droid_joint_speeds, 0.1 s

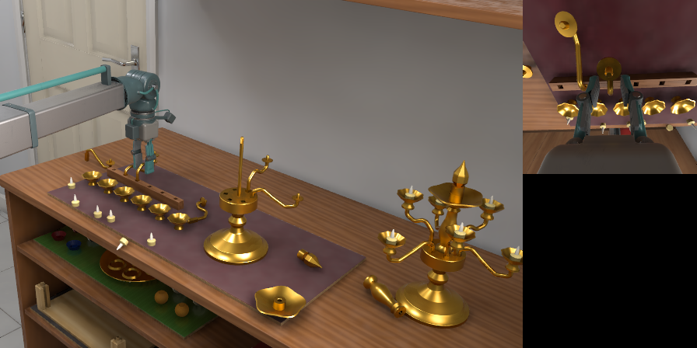R joints -11 91 257 257 0 -91 10, 1006 182 70, 0 0 -100, 1 -100 0, 34. Torso joints 615. Base. Camera 53 -962 721, 72 56 -41, 63 -77 7

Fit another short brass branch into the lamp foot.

[0.00, 0.00, 0.000, 0.000, 0.00, 0.00, 0.00, 1.00, 0.000, 0.000, 0.000, 0.00]
